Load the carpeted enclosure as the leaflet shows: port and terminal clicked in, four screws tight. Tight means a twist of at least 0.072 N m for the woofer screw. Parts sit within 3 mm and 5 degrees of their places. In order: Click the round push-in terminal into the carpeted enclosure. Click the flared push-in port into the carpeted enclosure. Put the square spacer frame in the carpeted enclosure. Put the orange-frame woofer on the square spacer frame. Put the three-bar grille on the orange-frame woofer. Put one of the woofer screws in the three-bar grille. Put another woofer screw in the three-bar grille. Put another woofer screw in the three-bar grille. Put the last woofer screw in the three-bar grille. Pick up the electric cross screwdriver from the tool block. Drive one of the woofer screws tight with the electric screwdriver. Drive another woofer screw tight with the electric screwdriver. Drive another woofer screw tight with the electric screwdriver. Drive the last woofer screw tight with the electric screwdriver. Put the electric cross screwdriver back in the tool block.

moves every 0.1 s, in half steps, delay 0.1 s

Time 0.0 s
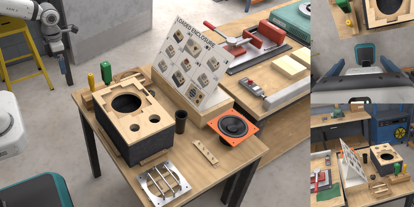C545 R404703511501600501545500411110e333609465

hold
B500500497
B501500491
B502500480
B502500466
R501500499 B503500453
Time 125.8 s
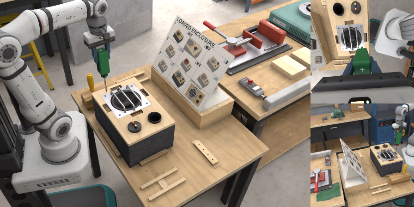C545 R450690505501600500417501445042e394626431

R492526511
R499514501500502500500
hold
R500500500500500500500
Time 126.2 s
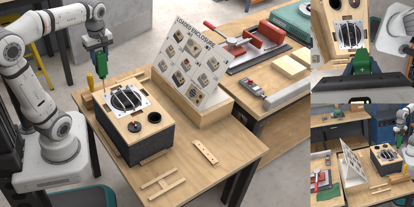C545 R448695507501600501416501446042e396626432

hold
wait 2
R501504499
R504512499501500501500
R504514499
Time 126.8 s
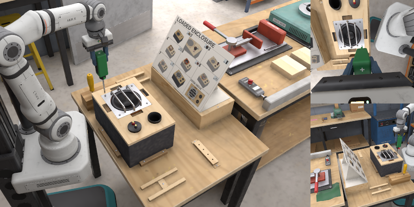C545 R448696507501600501416501446042e396626432

R503512500
R500510500
R500510500
R500512500
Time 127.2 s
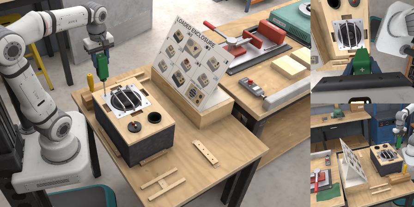C545 R448698507500600501416500446042e396626433

R500516500
hold
R500518500
hold
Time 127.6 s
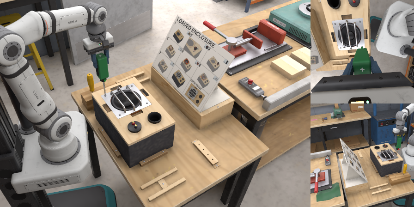C545 R448698507500600501416501446042e396626433

hold
hold
hold
R501518501
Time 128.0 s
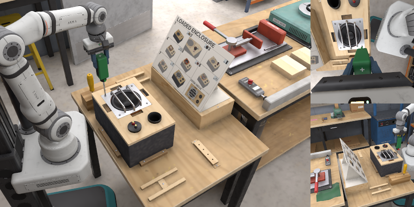C545 R448699507500600501416501446042e396626433

hold
hold
hold
hold
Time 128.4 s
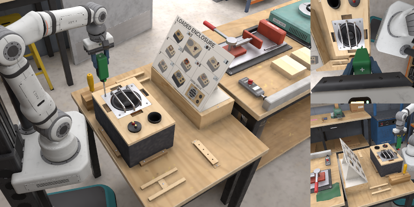C545 R448699507500600501416501446042e396626433

R500518500
hold
hold
hold
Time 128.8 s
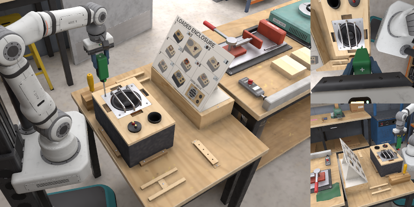C545 R448699507500600501416501446042e396626433

hold
hold
hold
hold
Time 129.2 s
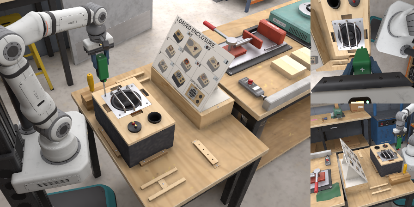C545 R448699507500600501416501446042e396626433

R500516500
hold
R500516500
hold
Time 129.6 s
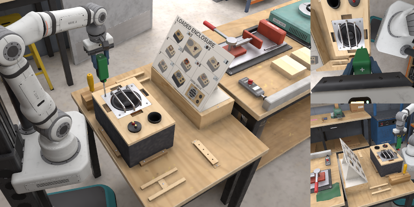C545 R448699507500600501416501446042e396626433

hold
R501516501
hold
hold
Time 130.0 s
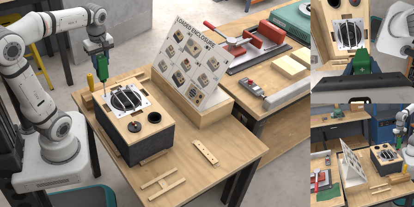C545 R448700507500600501417501445042e396626433

R500516500
R500516500500504500500
hold
hold
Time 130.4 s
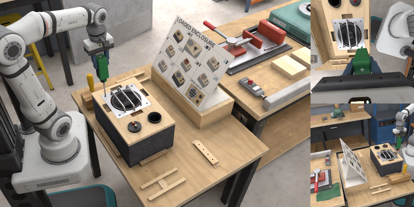C545 R448700507500600501417501444042e396626433

R500512500500500500500
R500506500500498500500
R500500500500496500500
R500492500500496500500
R500482500
R500468503
